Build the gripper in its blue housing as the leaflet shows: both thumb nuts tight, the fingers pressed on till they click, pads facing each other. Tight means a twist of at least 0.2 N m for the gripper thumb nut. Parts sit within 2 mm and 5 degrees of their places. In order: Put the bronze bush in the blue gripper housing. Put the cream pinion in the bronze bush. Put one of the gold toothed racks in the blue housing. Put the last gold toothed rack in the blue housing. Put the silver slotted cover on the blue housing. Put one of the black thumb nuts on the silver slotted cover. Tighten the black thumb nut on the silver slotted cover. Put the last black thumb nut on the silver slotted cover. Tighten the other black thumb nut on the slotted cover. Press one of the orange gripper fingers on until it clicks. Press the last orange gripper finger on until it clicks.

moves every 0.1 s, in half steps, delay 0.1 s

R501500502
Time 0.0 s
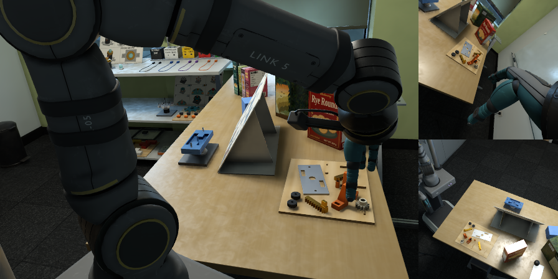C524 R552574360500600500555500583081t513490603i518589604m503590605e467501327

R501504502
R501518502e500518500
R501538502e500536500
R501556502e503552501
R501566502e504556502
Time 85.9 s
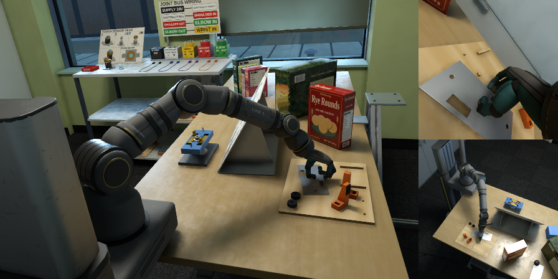C524 R573645473500600500599500487012t514522591i514555592m505537555e479565451

R500490500t501511495m500500498
R500482500
R500470500
R500438500
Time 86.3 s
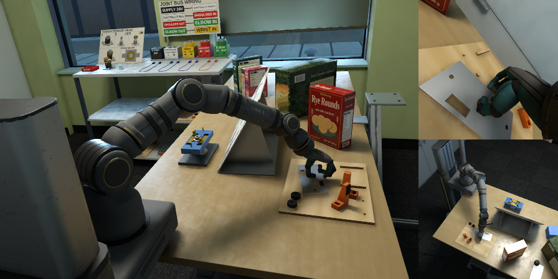C524 R573644473500600500599500486012t514521591i514555592m505537553e479564451

R501400502
R500360500
R500334500
R498318501
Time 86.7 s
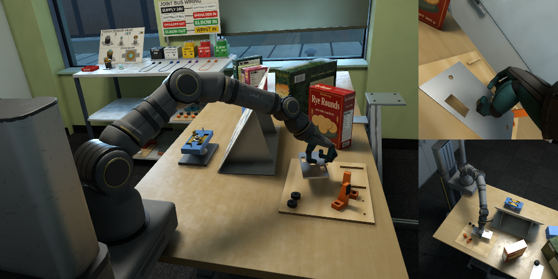C524 R573629473500600500599500486012t515521591i514555592m505537553e477558449

R494314501
R478316509
R456324520
R428334535498502501500
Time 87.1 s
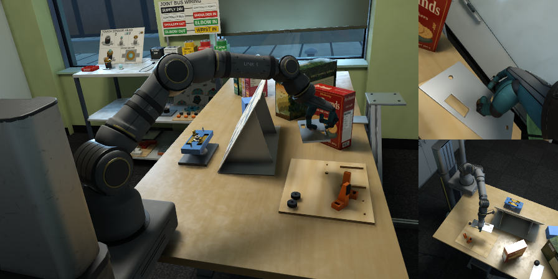C524 R572600474500600500599500486012t515521591i514555592m505537553e474547445

R408346545499504503500
R393354552499506503500
R386362555501506502500
R375376564501506502500
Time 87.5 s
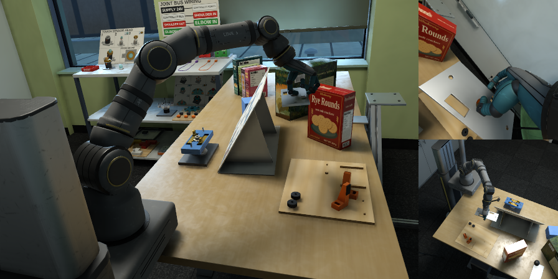C524 R558576481500600500599500485012t515521591i514555592m505537553e465539443

R367396573501508502500
R358426586499508503500
R352458595499508503500
R350496600499508503500
